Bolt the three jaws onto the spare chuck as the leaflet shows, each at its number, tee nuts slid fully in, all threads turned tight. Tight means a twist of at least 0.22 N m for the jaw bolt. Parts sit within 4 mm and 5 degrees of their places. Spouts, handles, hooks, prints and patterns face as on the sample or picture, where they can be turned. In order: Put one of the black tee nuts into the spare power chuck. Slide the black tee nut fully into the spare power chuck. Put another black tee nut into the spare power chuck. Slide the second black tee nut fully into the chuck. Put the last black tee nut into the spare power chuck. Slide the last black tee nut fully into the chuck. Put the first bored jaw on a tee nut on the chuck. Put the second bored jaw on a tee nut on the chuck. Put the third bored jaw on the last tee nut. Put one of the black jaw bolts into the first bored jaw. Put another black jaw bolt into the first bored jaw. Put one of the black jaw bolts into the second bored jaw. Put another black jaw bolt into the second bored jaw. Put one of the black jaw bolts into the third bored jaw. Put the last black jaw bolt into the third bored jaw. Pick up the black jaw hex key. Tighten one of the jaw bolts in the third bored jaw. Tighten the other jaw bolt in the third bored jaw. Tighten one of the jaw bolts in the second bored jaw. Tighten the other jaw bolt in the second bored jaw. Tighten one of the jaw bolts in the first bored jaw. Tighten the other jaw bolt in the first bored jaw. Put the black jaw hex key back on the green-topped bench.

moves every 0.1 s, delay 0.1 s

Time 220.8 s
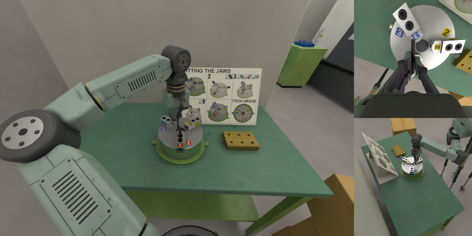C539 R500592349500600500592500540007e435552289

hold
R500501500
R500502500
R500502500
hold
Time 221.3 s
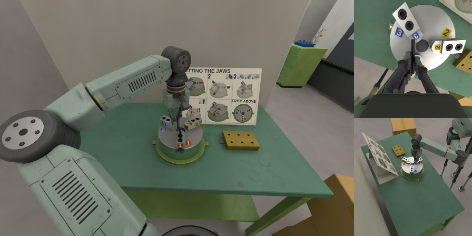C539 R500593349500600500592500540007e435552289

hold
R500501500500500500510
hold
hold
hold
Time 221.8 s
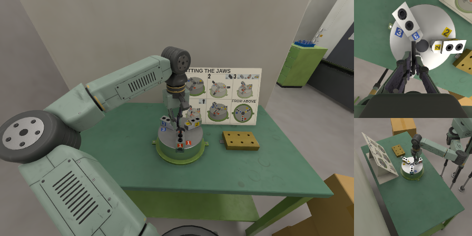C539 R500593349500600500592500540014e435552289

hold
hold
R500498500
R500494501
R499490502
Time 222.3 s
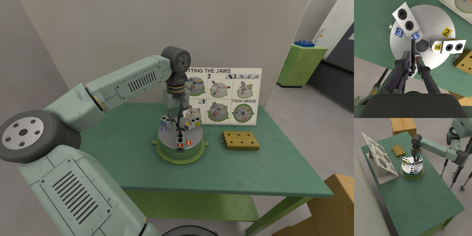C539 R500592349500600500592500540017e435552289

R498488502
R494490500500498500500
R487493496500494500500
R483497492500490500500
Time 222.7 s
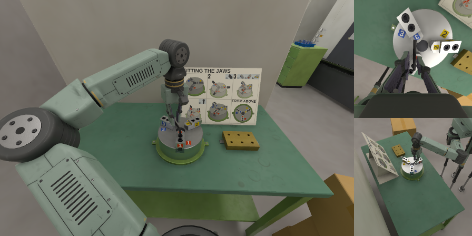C539 R498588350500600500591500542017e436550289

R483501488500487500500
R487506488500485500500
R493511491500484500500
R497513495500484500500
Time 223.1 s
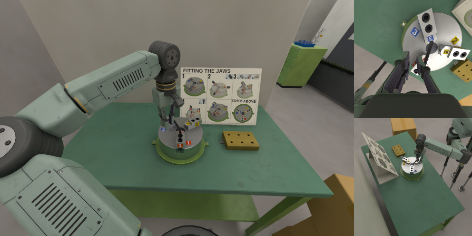C539 R491589345500600501580499559017e431550282

R500513500500485500500
R501510504500484500500
R504505508500484500500
R510501513500484500500
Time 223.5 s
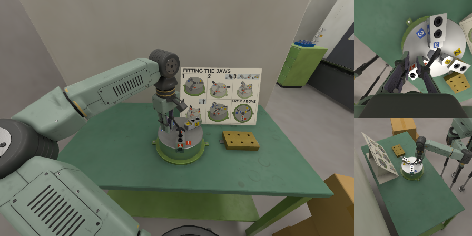C539 R491594345500600501564499577017e430550280

R520500519500485500500e518488519
R532500519500484500500e521495528
R542500510500484500500e521503532
R544500496500485500500
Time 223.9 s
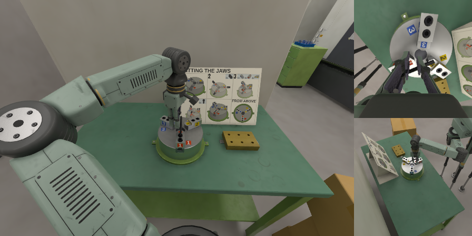C539 R502594352500600500544500590017e437547288

R541500479500485500500e512498513
R530500465501484500500e501503503
R514500457501484500500
R496500455500484499500
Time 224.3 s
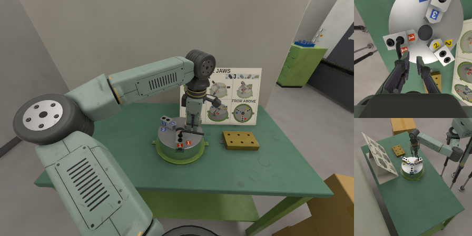C539 R517594342499600501522499597017e442547295

R479499457499484499500
R465500469499484500500
R456500484499484500500
R454500502499484500500
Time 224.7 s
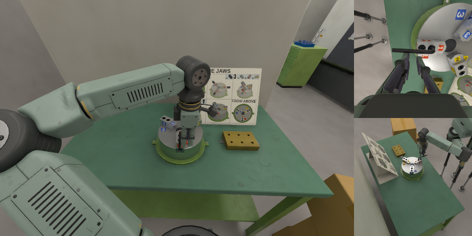C539 R507594327499600501499499600017e433546281

R457500519499484500500
R469500533499484500500
R483500543500484500500
R501500545501485501500
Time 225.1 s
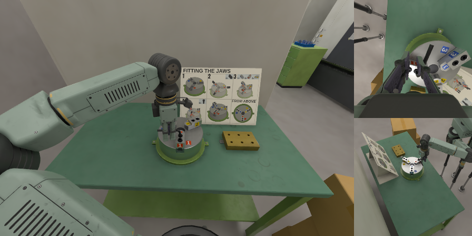C539 R492594337500600500475500597017e428548273

R519500542501485501500e522498539
R534500533500484501500e525503543
R544501518500484500500e526498536
R547500499501484500500e520499525
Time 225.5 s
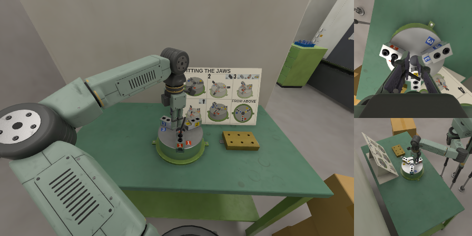C539 R501594352500600499453501588017e436547288

R543499481502485500500e513502516
R532500467501485500500e504498503
R518500458500484500500e495492489
R499499455500484500500e483505483
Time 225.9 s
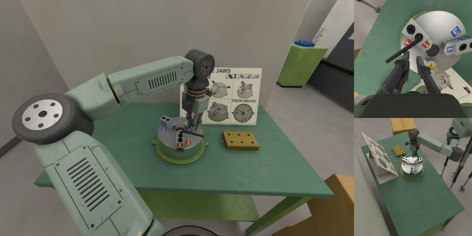C539 R517594343499600500434499575017e442547294

R482500456500484499500e474512473
R467500468499484499500e471509464
R457500481499484500500e472507459
R454500499499484500500
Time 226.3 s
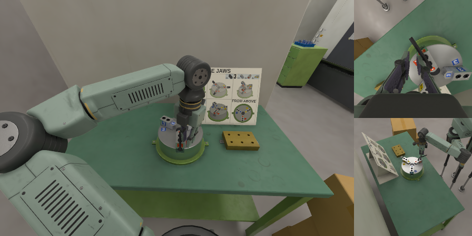C539 R505594327500600501416499555017e430549279

R457501517499484500500
R466500532499484500500
R481500542500485501500
R499500546500484501500
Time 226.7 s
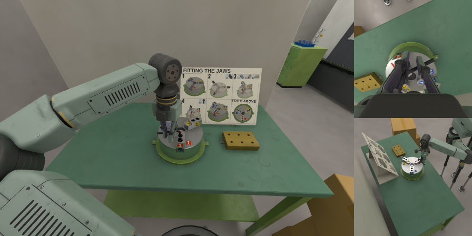C539 R491594338500600500406500534017e428550276

R516500544500484501500
R531500534501484501500
R543499520501484500500e527491532
R547499502501485500500e520502528
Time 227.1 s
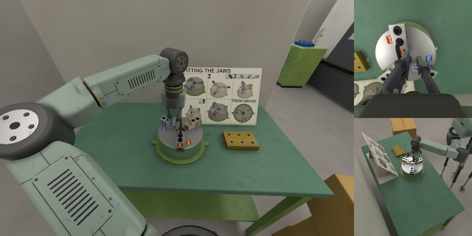C539 R500594352499600499401499513017e436547287

R546500484501485500500e514502519
R534501469501484500500e505495503
R520499458501484500500e494503495
R502499454500484500500e484505484
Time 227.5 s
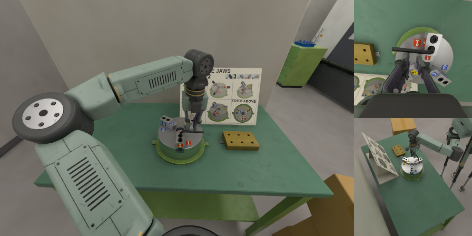C539 R517594341499600500401499487017e442547294

R484500457499484499500e476502470
R470500466499484499500
R459500480499484500500
R454501497499484500500
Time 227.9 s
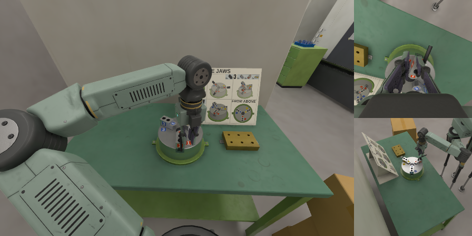C539 R506594327500600500407500464017e431548279

R456500514499485500500
R464500530499484500500
R479500541500484500500
R497500546500485501500
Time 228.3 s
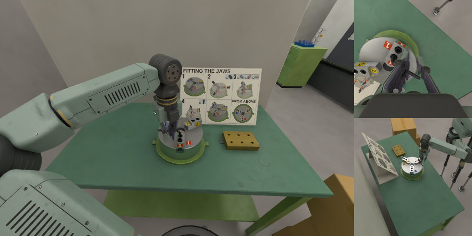C539 R492594335501600499416500445017e428549273

R514500545500484501500
R530500536501484501500e527492537
R542500523501484501500e525500536
R546500506501485500500e521504531
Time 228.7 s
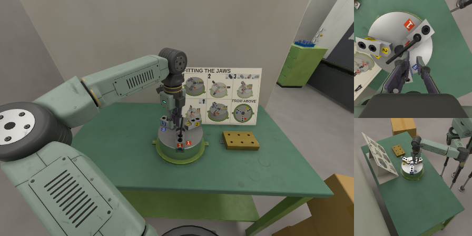C539 R502594352500600499434499425017e439546290

R543500489501485500500e515497517
R534500479501484500500e508495506
R522499476501484500500e501502502
R512500480500486499500e497505500
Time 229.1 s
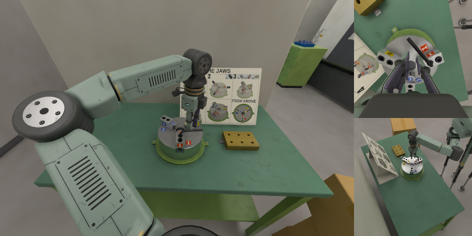C539 R516594345499600500453500412017e443546295

R505500485500488499500e497501497
R502500492500492500500
R501500496
hold
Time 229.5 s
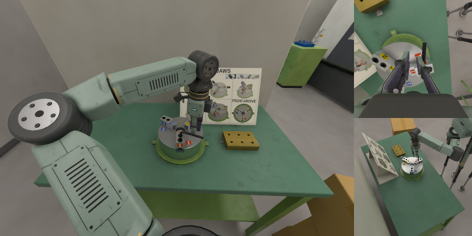C539 R518594341500600500464500407017e442545294

hold
hold
hold
hold
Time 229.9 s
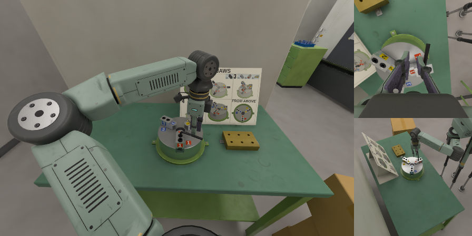C539 R518594341500600500464500407017e442545294

R500495500500500500507
R500490500
R499486499
R497486498
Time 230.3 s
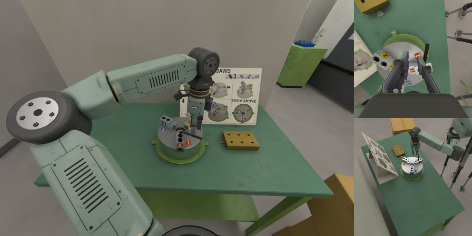C539 R518590341500600500464500407024e443544293

R494491494500502500500
R492497490500504499500
R491501489500504499500
R491504490499503500500
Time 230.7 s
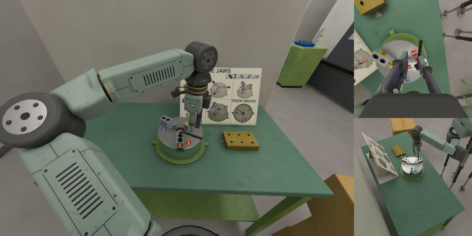C539 R515588337501600500460500408024e440544290

R495508494
R499512498
R500512500500500500500
R500510500
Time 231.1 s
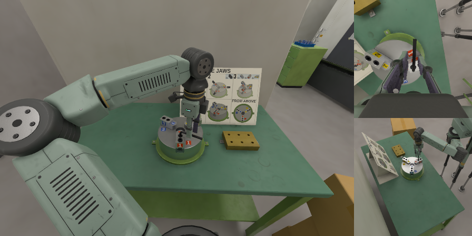C539 R514592336500600499459500409024e438546289

hold
R500502500
hold
R500500500500500500476
hold
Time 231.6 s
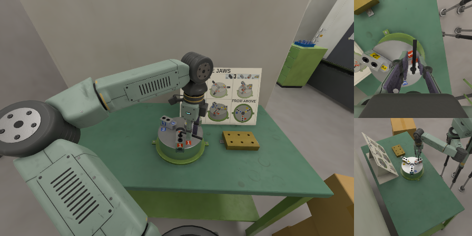C539 R514594336500600499459500409023e438547289

hold
hold
hold
hold
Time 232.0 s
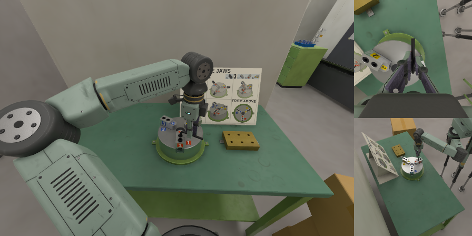C539 R514594336500600499459500409007e438547289

hold
hold
hold
hold
R499500498500506500500
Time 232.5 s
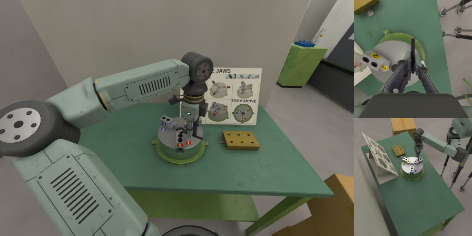C539 R514594336501600499459500409007e438547289

R497500495500515500500
R494500491500527500500
R490500489500539500500e490523501
R486500489500548500500e489519496
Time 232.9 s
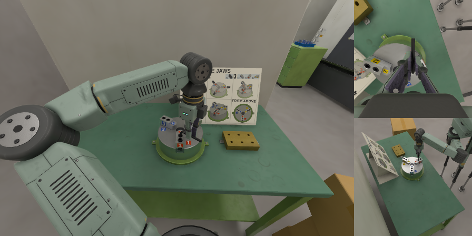C539 R512594333501600500434500425007e434553289

R483500491500551501500e490507489
R481500494500553501500e490501485
R480500497500554501500e491496483
R480500501500553501500e493494484
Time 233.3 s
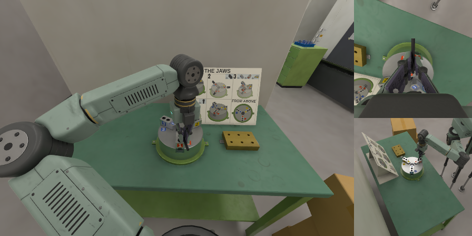C539 R505594330501600499400501492007e430555283

R481500505501553501500e494497487
R482500509501553501500e496499491
R484500512501554501500e498498494
R487500515501553501500e500497498
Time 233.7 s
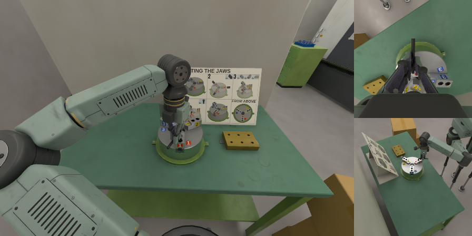C539 R497594332500600499425501566007e428555279

R490500517501553501500e502496501
R493500519501553500500e503501507
R497500520501553500500e504501509
R501500520501553500500e506501512
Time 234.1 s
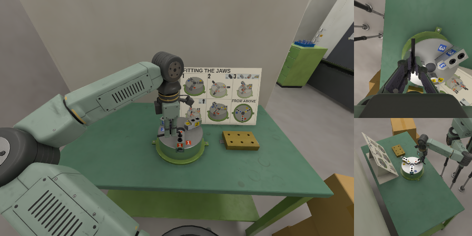C539 R493594339499600499495501600007e429555282

R504500520501553499500e508498512
R508500519501552499500e508504515
R511500518501553499500e509502515
R513500514501547499500e509499513
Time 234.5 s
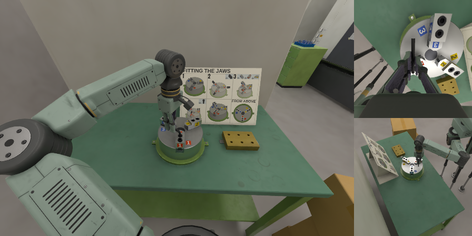C539 R495594346499600500560501580007e432555287

R513500511501542499500e507503512
R511500508501535499500e506507512
R510500506500528499500e505501507
R507500505500520499500e504495503
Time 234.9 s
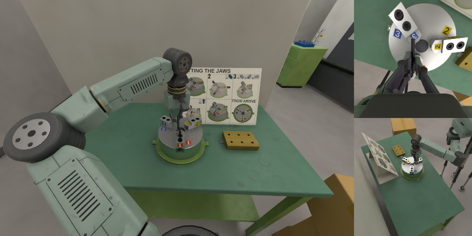C539 R501594350499600500597501525007e436555292

R505500504500513499500e502494500
Re501497500
R502500503500504499500
hold
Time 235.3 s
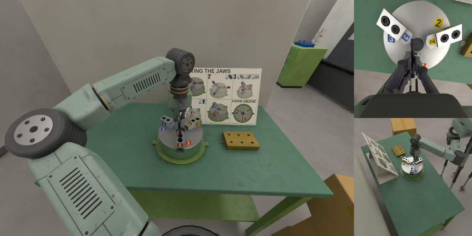C539 R502594350499600500599501512007e437553292

hold
R499500502500498499500
R498500500500494499500
R498498500
R498496500500497500500
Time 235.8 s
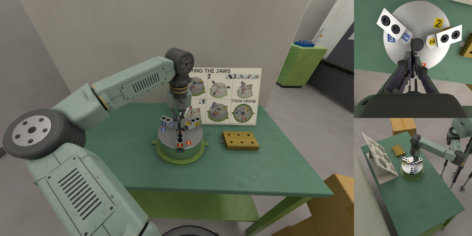C539 R502594350500600500599500514007e436553291

R498492500
R499488500
hold
R499490501
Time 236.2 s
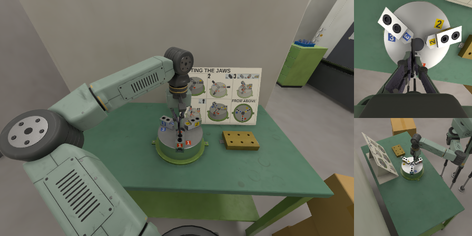C539 R502592350500600501599500516007e436552291

hold
hold
hold
hold
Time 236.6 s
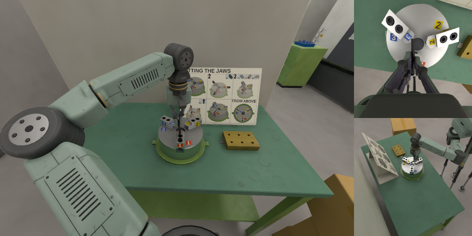C539 R502591350500600500599500517007e437552291

R500499499500496500500
R500498498500491500500
R501497495499484500500
R502496493499478500500
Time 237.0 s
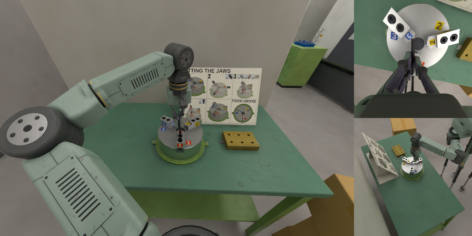C539 R502590350500600501597500523007e437551290

R502496492499471501500e503483491
R502496490498466501500e503480489
R502497489498463501500e501492495
R502497489498462501500e500497497
